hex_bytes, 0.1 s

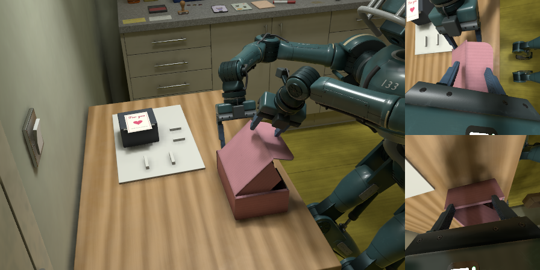R 76 677 1014, 7 91 -40, 98 0 18, 85. L 140 579 932, -31 83 46, 94 35 0, 58. Base. Camera 760, -2 54 84, 100 5 0

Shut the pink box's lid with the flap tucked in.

8038008068008008003A67D5807844800800800789800800800
